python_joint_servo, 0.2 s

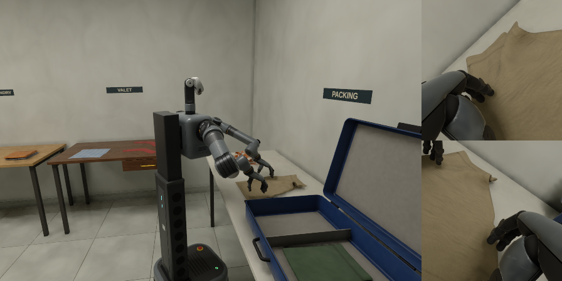R joints -35 70 -25 143 -7 -62 93, 336 -285 66, 3 9 -100, 90 -43 -2, 59, tips 17 9 123, 27 84 125, 6 85 124, -16 85 121. L joints 77 20 -91 68 -126 43 -125, 569 -116 39, -1 2 -100, -89 46 2, 96, tips 17 10 123, 29 -102 124, 6 -103 124, -18 -103 121. Torso joints 702. Base. Camera -606 -1299 723, 51 83 -25, 85 -53 -2
right.servo_j([-0.612, 1.227, -0.444, 2.493, -0.128, -1.090, 1.631])
right.gripper.move(0.059)
right.move_thumb(0.017, 0.009, 0.123)
right.move_index(0.027, 0.084, 0.125)
right.move_middle(0.006, 0.085, 0.124)
right.move_ring(-0.016, 0.085, 0.121)
left.servo_j([1.343, 0.356, -1.586, 1.188, -2.196, 0.748, -2.180])
left.gripper.move(0.096)
left.move_thumb(0.017, 0.010, 0.123)
left.move_index(0.029, -0.102, 0.124)
left.move_middle(0.006, -0.103, 0.124)
left.move_ring(-0.018, -0.103, 0.121)
torso.move(0.702)
base.move(0.000, 0.000, 0.000)

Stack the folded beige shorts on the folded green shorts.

right.servo_j([-0.463, 1.220, -0.481, 2.449, -0.030, -1.134, 1.564])
right.gripper.move(0.065)
right.move_thumb(0.017, 0.005, 0.123)
right.move_index(0.027, 0.089, 0.125)
right.move_middle(0.006, 0.089, 0.124)
right.move_ring(-0.016, 0.089, 0.121)
left.servo_j([1.347, 0.350, -1.585, 1.191, -2.201, 0.755, -2.170])
left.gripper.move(0.095)
